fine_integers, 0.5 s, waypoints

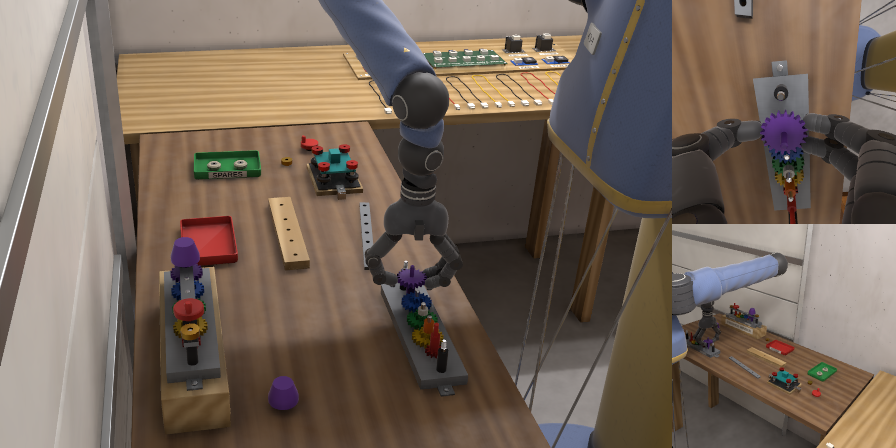R 504 88 62, -1 -2 -100, -99 14 1, 46, tips 0 -37 161, 15 31 160, -15 32 160. Base. Camera 884 1310 915, -17 -85 -50, -98 18 2
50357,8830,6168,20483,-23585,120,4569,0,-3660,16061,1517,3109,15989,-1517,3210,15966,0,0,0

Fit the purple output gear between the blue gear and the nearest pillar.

50376,8829,5624,20494,-23585,124,3089,0,-2967,15839,1517,2442,15744,-1517,2788,15819,-1,3,0
